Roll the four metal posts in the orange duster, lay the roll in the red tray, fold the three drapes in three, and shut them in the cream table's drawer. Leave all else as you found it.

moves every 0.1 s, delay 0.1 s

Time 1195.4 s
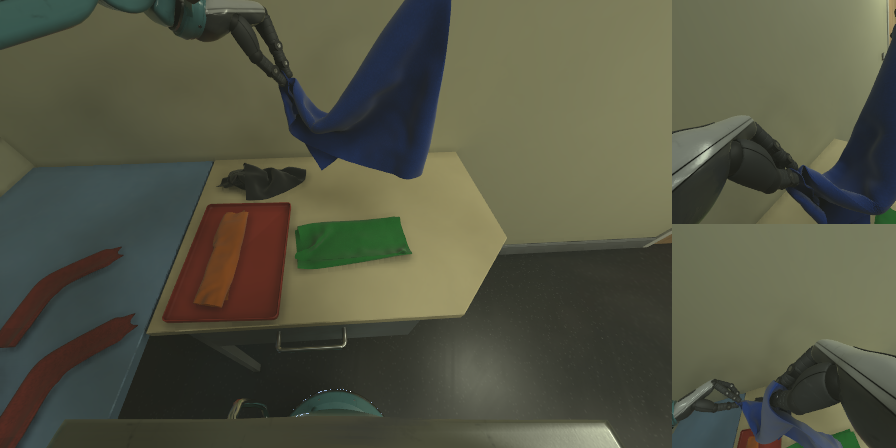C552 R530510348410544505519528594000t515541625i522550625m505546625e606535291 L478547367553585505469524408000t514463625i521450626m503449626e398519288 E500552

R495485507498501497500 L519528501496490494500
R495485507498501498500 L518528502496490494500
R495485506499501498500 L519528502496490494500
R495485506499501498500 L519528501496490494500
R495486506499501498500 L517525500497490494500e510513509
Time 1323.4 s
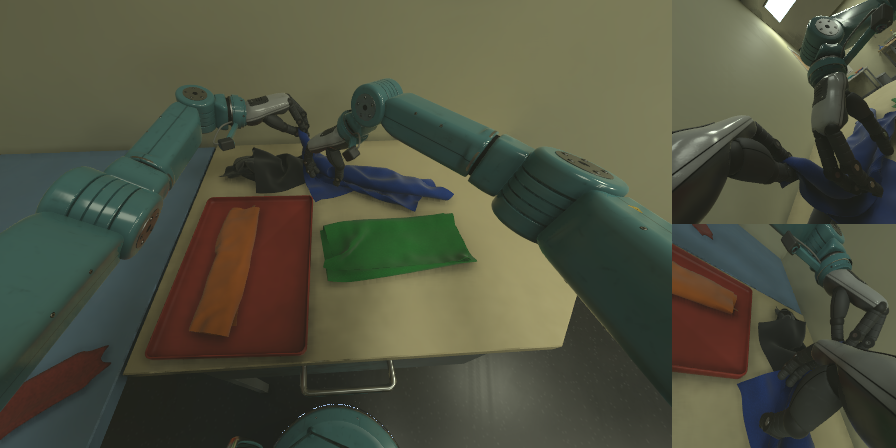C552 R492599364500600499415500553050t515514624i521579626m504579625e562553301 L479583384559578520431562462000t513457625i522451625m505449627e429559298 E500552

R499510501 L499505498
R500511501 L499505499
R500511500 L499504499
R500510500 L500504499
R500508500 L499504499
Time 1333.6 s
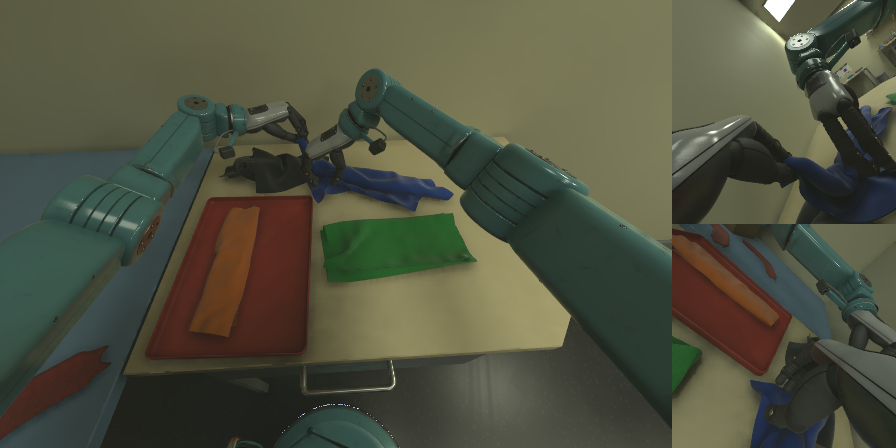C552 R492599360500600499400500507028t515525624i521568625m504568625e552552301 L478586383559578520431562462000t513457625i522451625m505449627e428561297 E500552

R499506500
R500507500
R500508500
R499508500500501499500
R499508500
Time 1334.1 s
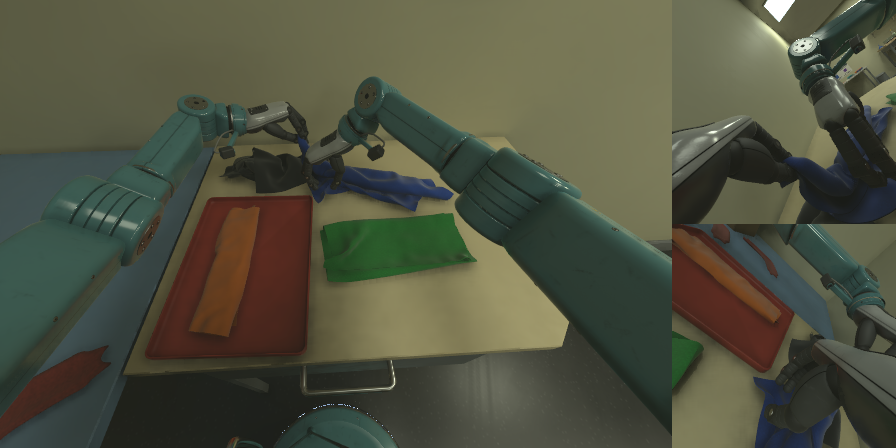C552 R492603360500600499400500508028t515525624i521568625m504568625e551553301 L478587383559578520431562462000t513457625i522451625m505449627e428561297 E500552

R500508500
R500507501e498498500
R500505501e498497500
Re499498500
R500502499
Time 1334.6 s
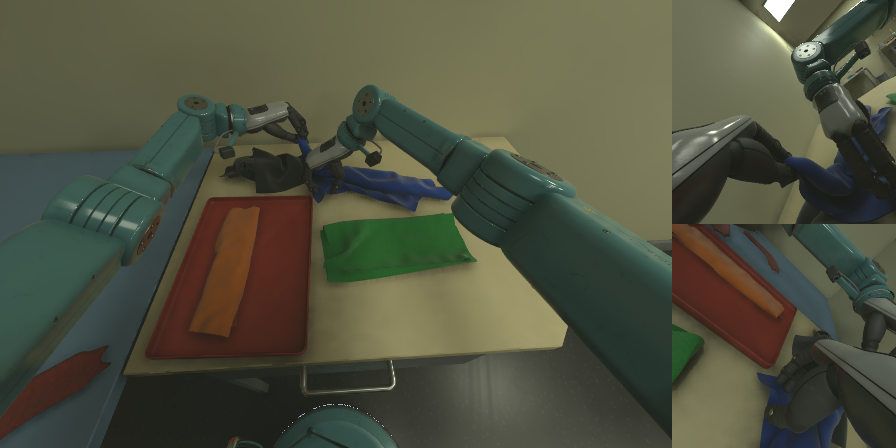C552 R492606361500600499400501508028t515525624i521568625m504568625e550553301 L478587383559578520431562462000t513457625i522451625m505449627e429561297 E500552

R500501500
hold
Ri500501500m500499499
Rt500505500i500498500m500498500
Rt501511498i500494499m500496499
R500501500t501517496i499490498m500494499
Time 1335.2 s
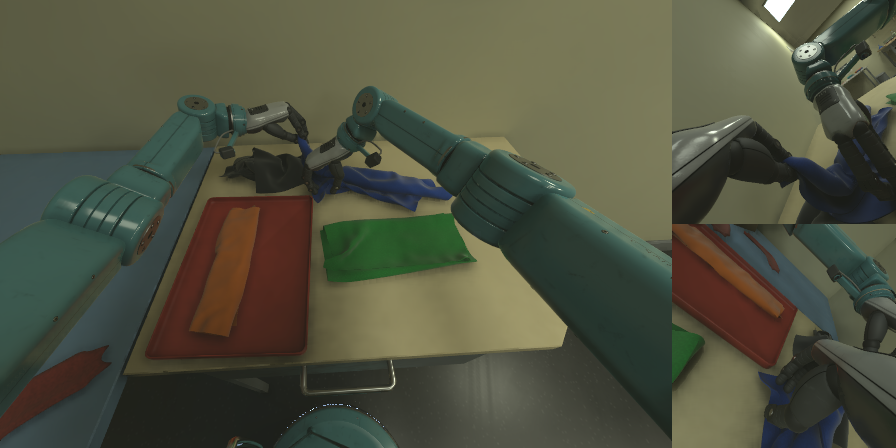C552 R492606361500600499400501508025t515527624i521568625m504567625e550553301 L478587383559578520431562462000t513457625i522451625m505449627e429561297 E500552

Rt501516495i499490497m500494498
R500501500i500492498m500494499
R500502500i500495499
Rt500504499m500497499
R500502500i500496499m500497499
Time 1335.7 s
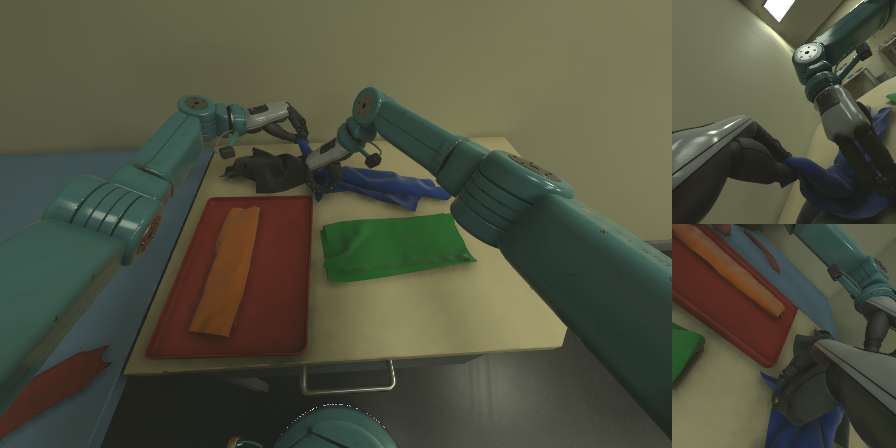C552 R492607361500600499400500508001t516542620i521558623m504559623e550553301 L478587383559578520431562462000t513457625i522451625m505449627e429561297 E500552

Rt501505499i500495499
Rt501506499m500497500
Ri500494499
Rt500507498m500496500
R500501500t500506498
Rt500504499i500496499m501497500
Rt500501500i500497499m501498500
Rt499499501i500499500m500499500
Rt499498501i499500500
Rt499497501m500501500
Rt499497501i500501501
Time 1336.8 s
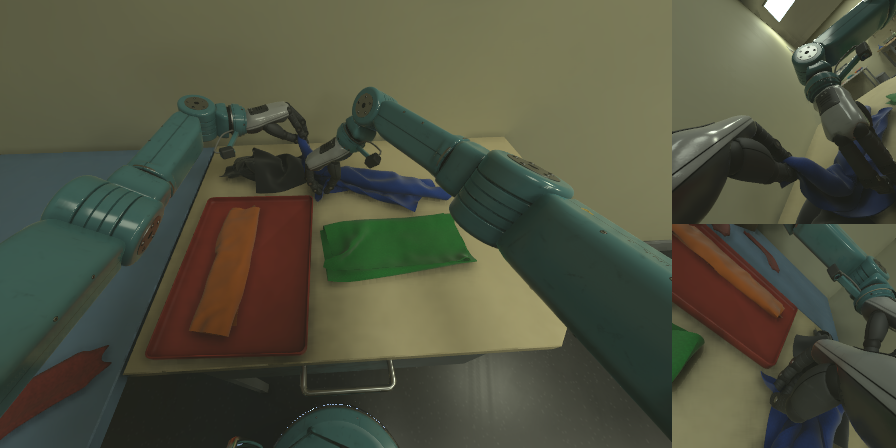C552 R491607361500600499400500508003t516539623i520557624m504556624e549553301 L478587383559578520431562462000t513457625i522451625m505449627e429561297 E500552

Ri500502501m500501501
Rt500497501
hold
Rt500498501
R501502500
Rt500502500i501500500
Rt501508498i500496499m500498500
Rt501514495i500492497m500495498
Rt501515494i499490497m500494498
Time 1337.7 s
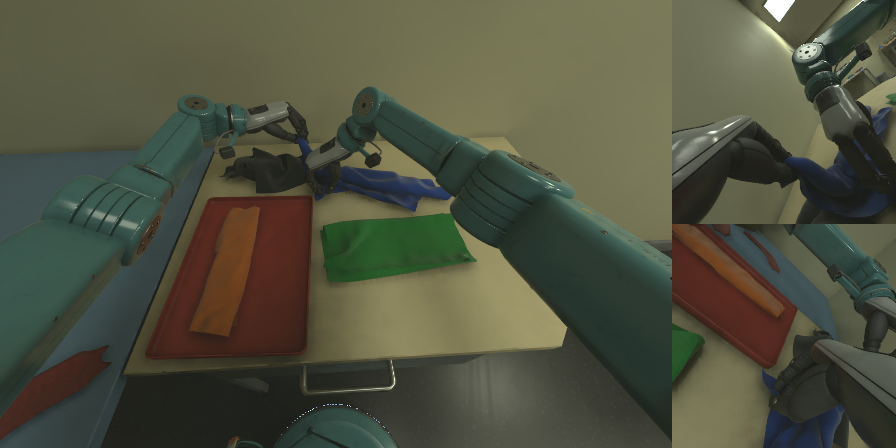C552 R492607361500600499400500508001t516540623i521556624m504556625e550553301 L478587383559578520431562462000t513457625i522451625m505449627e429561297 E500552

R500501500
hold
R501502500t501514495
Ri500490496m501495498
R501501500
Rt501515494
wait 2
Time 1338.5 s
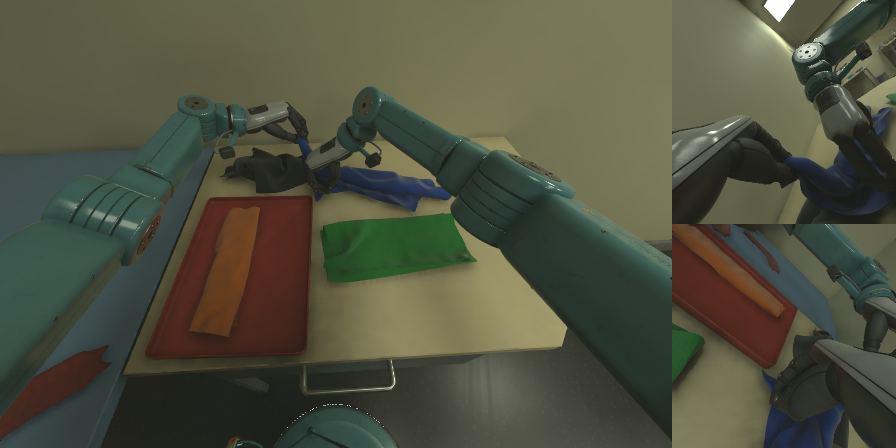C552 R492607361500600499400500508000t516541623i521556625m505555625e550553301 L478587383559578520431562462000t513457625i522451625m505449627e429561297 E500552

R500499500
R500497501
R501495501
R501494501
R501493501e502492502
R500492501e502491502
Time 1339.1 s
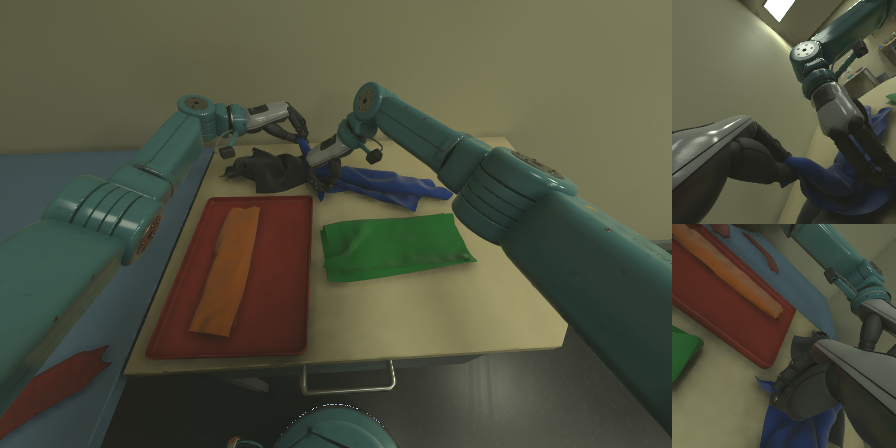C552 R492604361500600499400501508000t516541623i521556625m505555625e550551301 L478587383559578520431562462000t513457625i522451625m505449627e429561297 E500552

R501492501e502493501
R500493501e501495501
R501493501e500495501
R501494501
R501494501
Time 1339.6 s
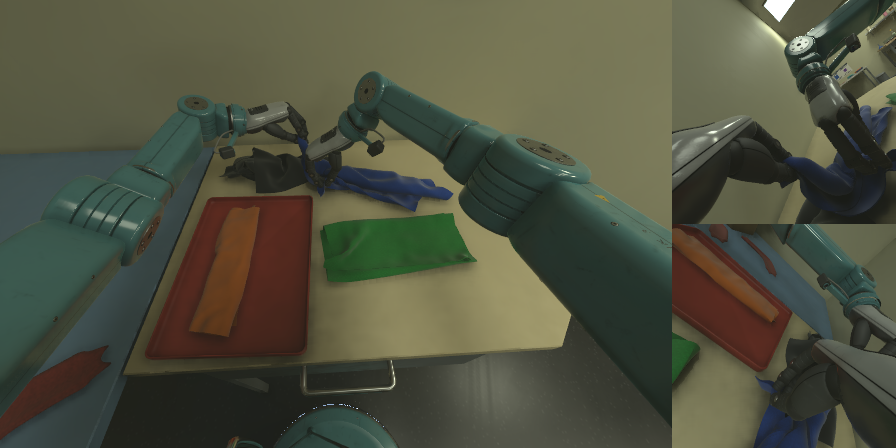C552 R492600362500600499400501508000t516541623i521556625m505555625e551548301 L478587383559578520431562462000t513457625i522451625m505449627e429561297 E500552

R500495501
hold
hold
hold
R501496499501500500500 L501496499500499500500
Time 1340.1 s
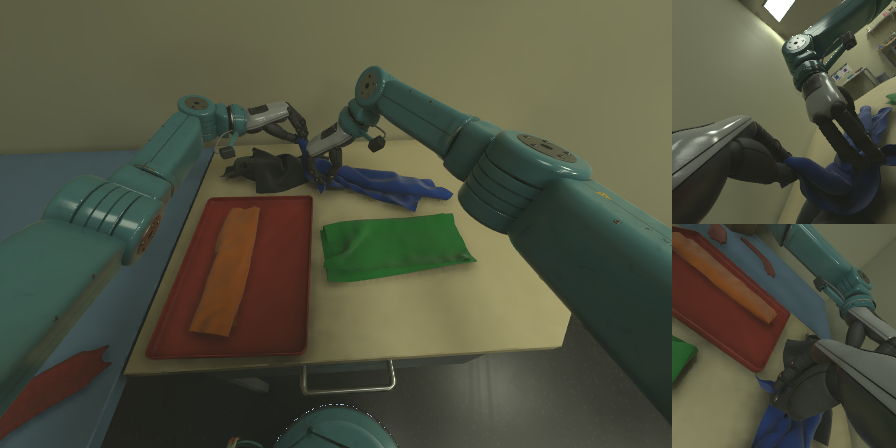C552 R492599362500600499400501508000t516541623i521556625m505555625e550548302 L478587383559578520431562462000t513457625i522451625m505449627e429561297 E500552

R503492499502501500500 L502491497501497500500
R506488498502503500500 L502485494501495501500
R507485497503503500500 L503481492501494501500
R508483497503503500500 L504479491501493500500
R508483497503503500500 L505479491501493500500
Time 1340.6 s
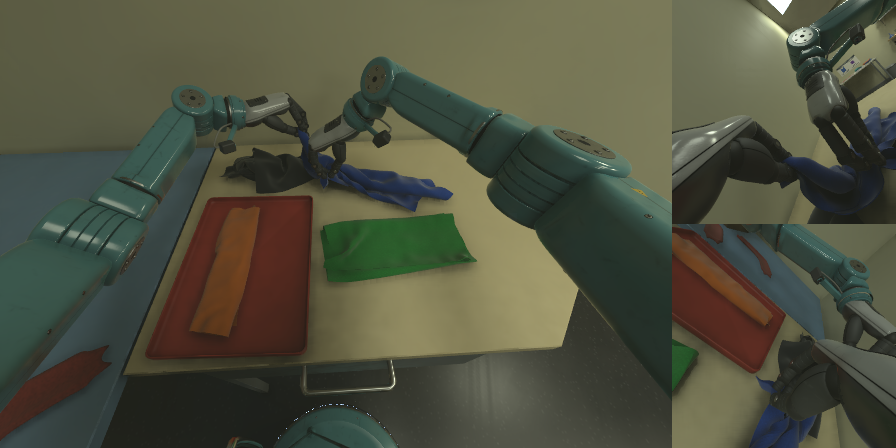C552 R496592361501600504401500513000t516541623i521556625m505555625e562546302 L480578380555579527434561456000t513457625i522451625m505449627e419568292 E500552

R508482497503503500500 L505480491501494500500
R509482497503503500500 L504481491502494500500
R511482497503503501500e522489498 L504483490502495500500
R512482497503503501500 L504484489501495500500
R512481497503503501500 L504486489501495501500
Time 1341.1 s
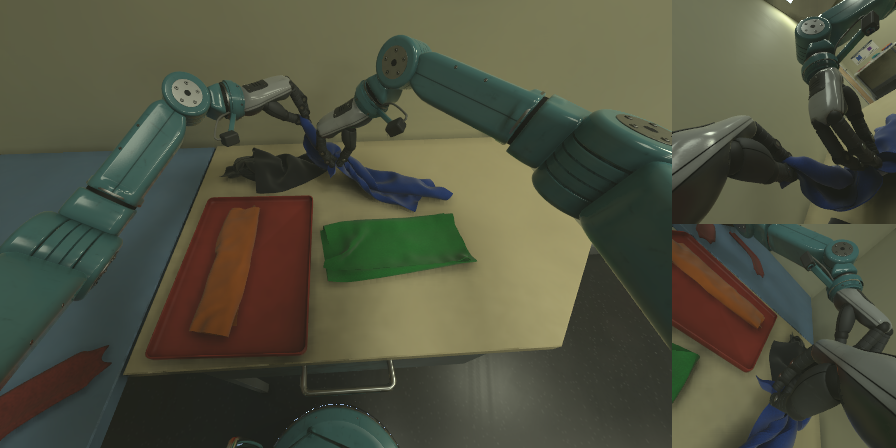C552 R501583360501600510402499518000t516541623i521556625m505555625e573541302 L482569375552579534438562451000t514457625i522451625m505450627e411569288 E500552

R512482497503502501500 L504486489501495501500
R513481496504502500500 L503485490501495500500
R513482496503502500500 L503485489501495500500e489494498
R512481497503503500500 L503485489501495501500
R512482497503503501500 L503486489501495501500
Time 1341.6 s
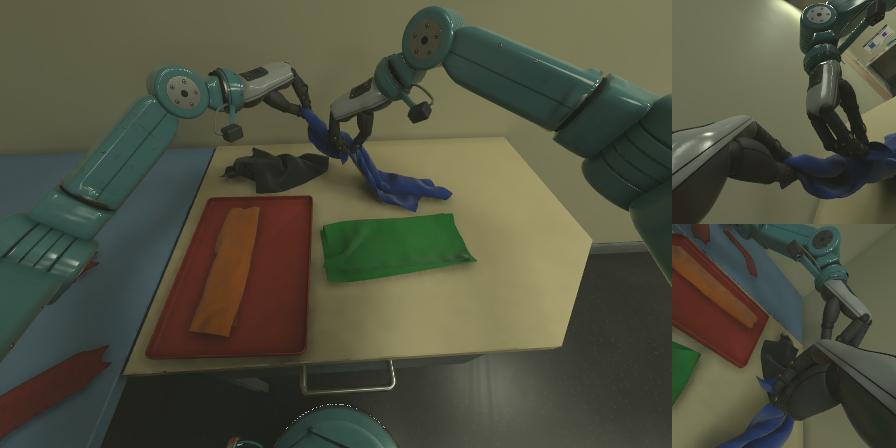C552 R507573358500599516403497523000t516541623i521556625m505555625e582537300 L483561370547579540442562446000t514457625i522451625m505450627e406566287 E500552

R513481497504503501500 L504486489501495501500
R513481497504502500500 L504486490501495501500
R512482497503502500500 L504485491501495501500
R513482498503502500500 L505486491500496501500
R514482498503502500500e513489493 L506486492500497500500
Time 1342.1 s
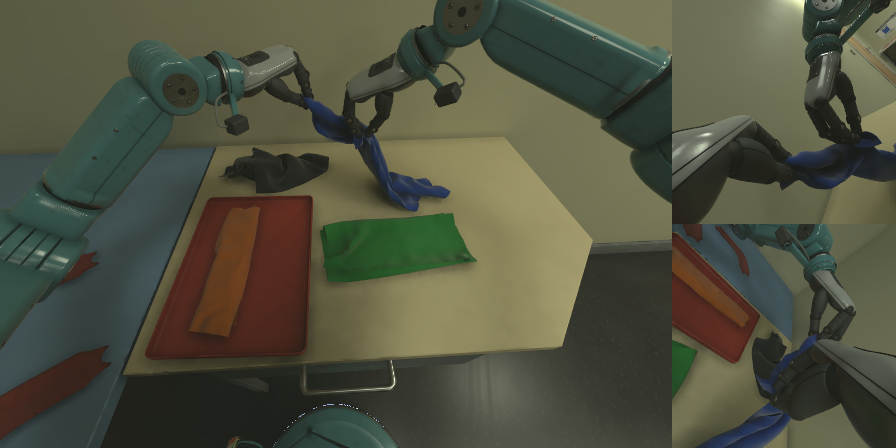C552 R514563357500597523404494527000t516541623i521556625m505555625e590533297 L485553365542579545446561442000t514457625i522451625m505450627e405565287 E500552

R514482498504502500500 L506486493500497500500
R513482498504502500500 L506486493500497500500
R513483498503502499500 L506487493500497500500
R513482499503502499500 L506487493500497500500
R513482499504502500500 L506486493500497500500
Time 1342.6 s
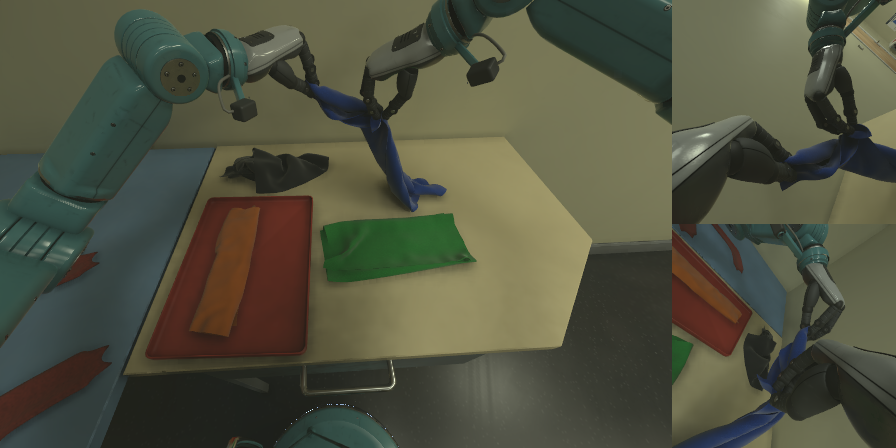C552 R522552356502595530405493530000t516541623i521555625m505555625e596528293 L489546361539579548450562439000t514457625i522451625m505450627e407563289 E500552

R514482498504502500500 L506486493
R513483498504502500500 L506487493500498500500
R510486499503502499500 L504490495500498500500
R507490499 L503493497500498500500
R504495500501501500500 L501496498
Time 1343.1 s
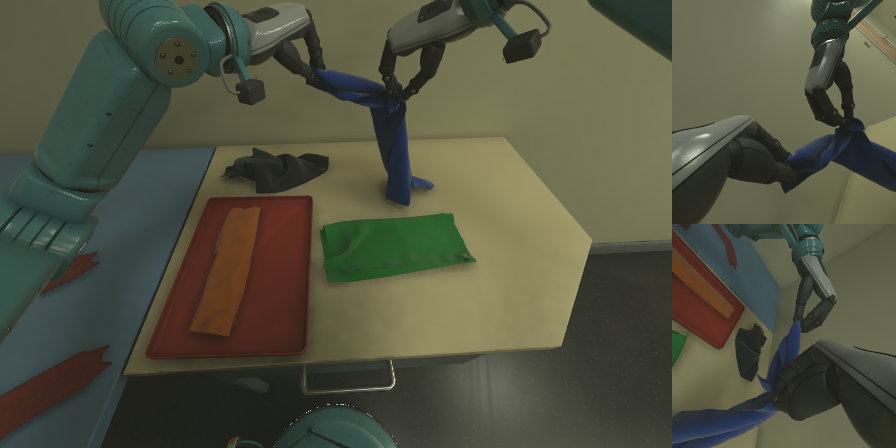C552 R528545356504594535406491532000t516541623i521555625m505555625e600526291 L491540358538579549452562437000t514457625i522450625m505450627e410560291 E500552

hold
R500500500
L500500500
hold
hold
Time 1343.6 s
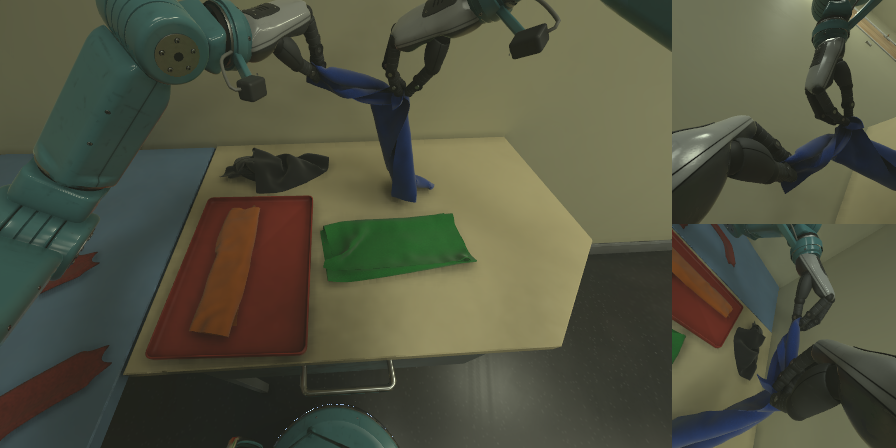C552 R528545356503593535406491533000t516541623i521555625m505555625e601526290 L491540358538579549452562437000t514457625i522450625m505450627e410560291 E500552

hold
hold
hold
hold
hold
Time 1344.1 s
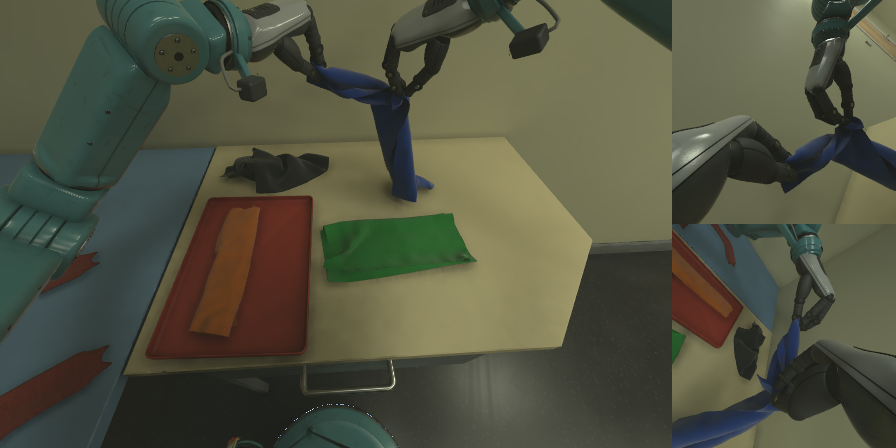C552 R528545356503593535406491533000t516541623i521555625m505555625e601526290 L491540358538579549452562437000t514457625i522450625m505450627e410560291 E500552

hold
hold
hold
hold
hold
hold
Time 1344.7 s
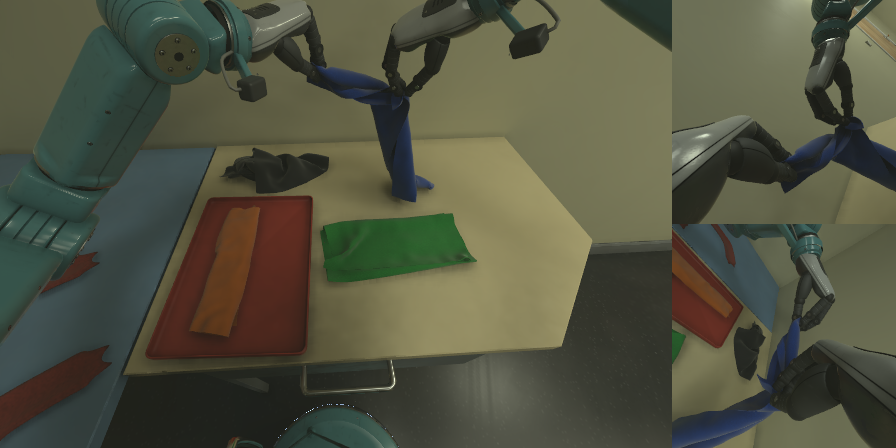C552 R528545356503593535406491533000t516541623i521555625m505555625e601526290 L491540358538579549452562437000t514457625i522450625m505450627e410560291 E500552

hold
hold
R500498500 L500498500
R500492499e497501501 L500492499e503495499
R500484498e494500501 L500484498e506489496
R500477498e491495500 L500477498501500500500e507483494
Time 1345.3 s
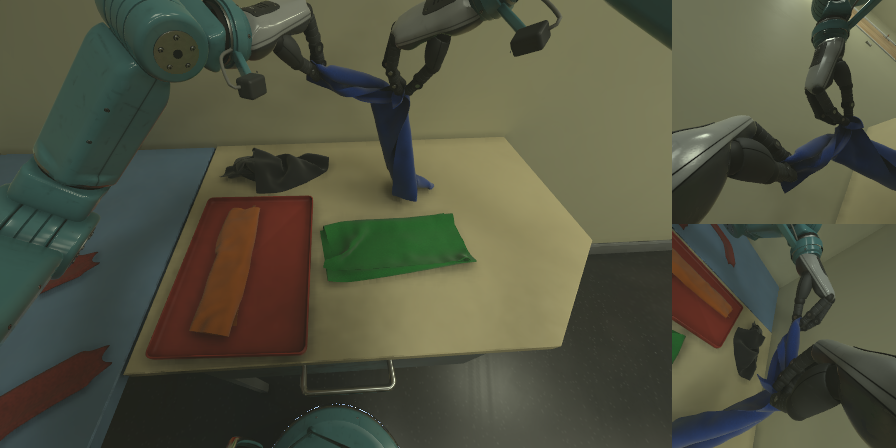C552 R528544356503593535406491533000t516541623i521555625m505555625e599527291 L491539358538579549452562437000t514457625i522450625m505450627e411559291 E500552

R500473499501500500500e489491500 L500473499e507478495
R500474500e489489500 L500474500e507477496
R500477500e491487498 L500477500e506479495
R500480500e492485497 L500479500e505480494
R500479500e492484497 L500479500e505479494
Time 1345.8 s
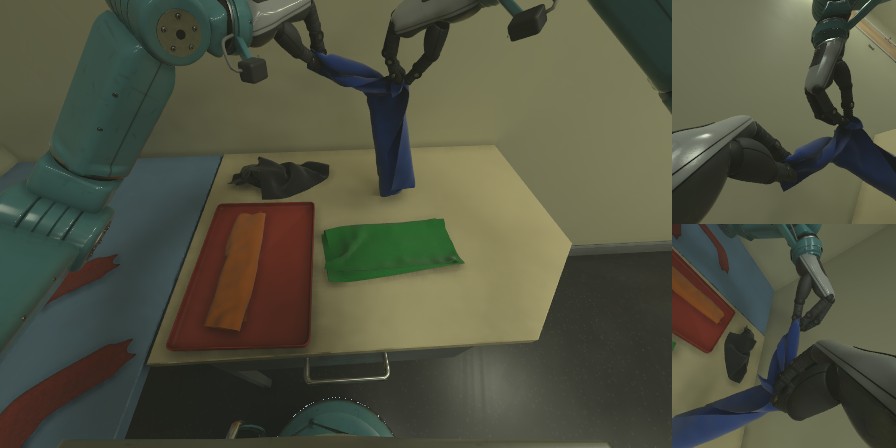C552 R528542362503593536406491532000t516541623i521555625m505555625e594534296 L491537364538578549452562438000t514457625i522450625m505450627e414561295 E500552

R500480500e492485497 L500480501e504479494
R500479501e491485498 L500480501e504479494
R500480501e490485498 L499480501e505480495
R500481501e490486498 L499481501e506481495
R500485501e491488498 L500485501e505483494
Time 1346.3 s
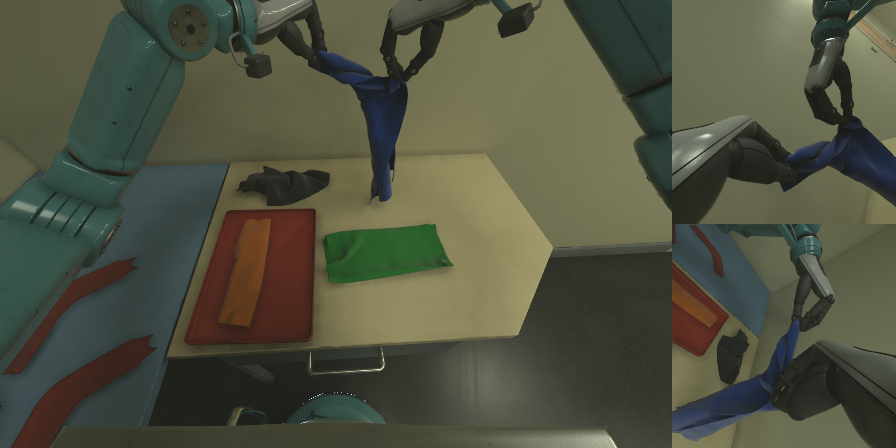C552 R528543366503593536406491532000t516541623i521555625m505555625e590536299 L491538369538578549452562438000t514457625i522450625m505450627e417560296 E500552

R500492501499500500500e492493498 L500491501e504488494
R500498501e494500500 L500498501499499500500e503496497
Le502500500
L500500501500500500500
hold
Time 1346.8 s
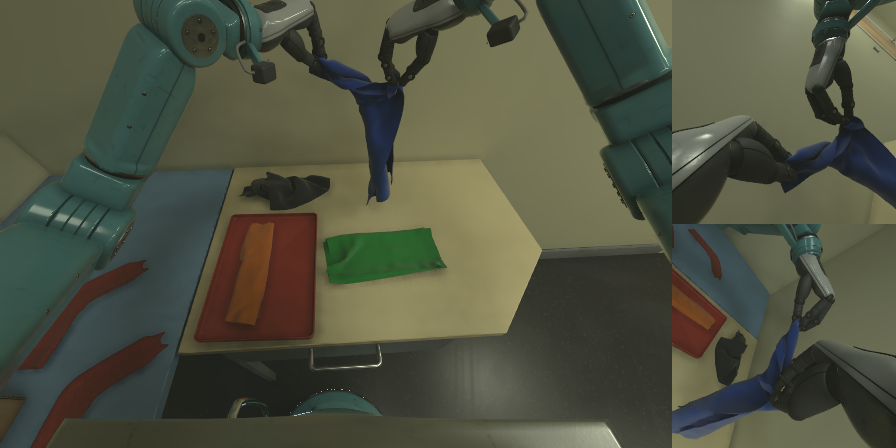C552 R528546369503594535406491533000t516541623i521555625m505555625e587541301 L491541371537579549453561437000t514457625i522450625m505450627e418563296 E500552

hold
hold
L500500500
hold
hold
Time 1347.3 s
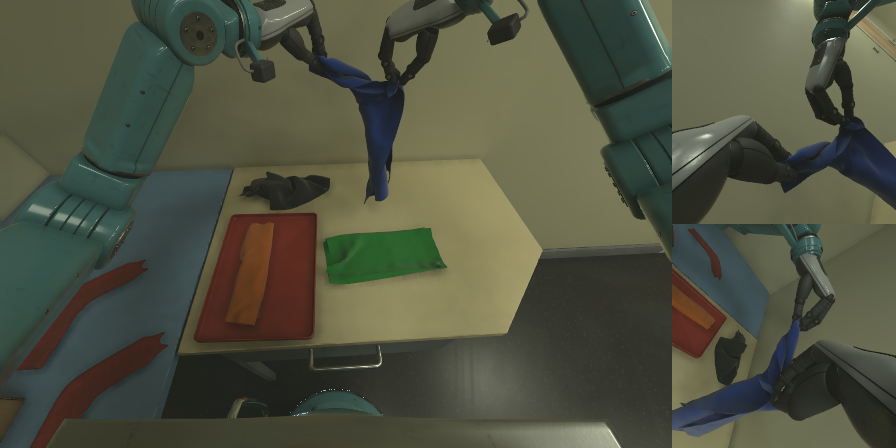C552 R527546369503594535406491532000t516541623i521555625m505555625e587541301 L491541371537579549452562437000t514457625i522450625m505450627e418563297 E500552

hold
hold
hold
hold
R500500499 L500497501499500501500
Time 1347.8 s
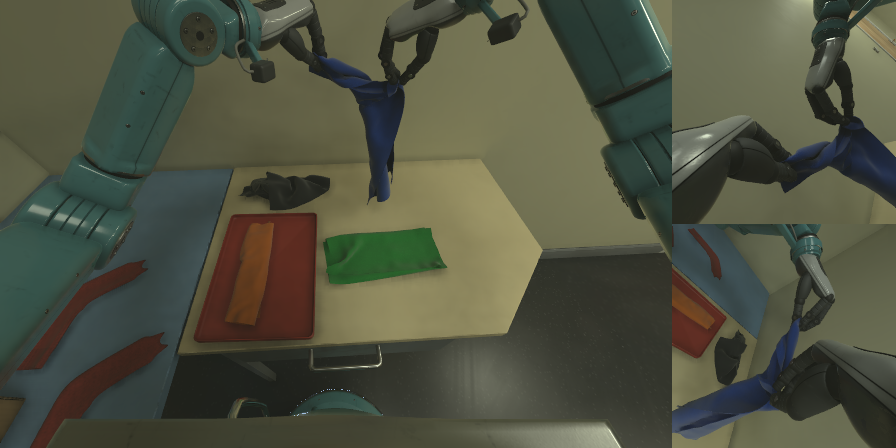C552 R527546369503594535406491532000t516541623i521555625m505555625e587541301 L491541371537579549452562437000t514457625i522450625m505450627e418563297 E500552

R500500498 L499494502498500502500
R500501496 L499490504496500503500
R500501495 L498488505495500504500
R500501495 L498487505496500504500
R501501495 L498488505496500504500
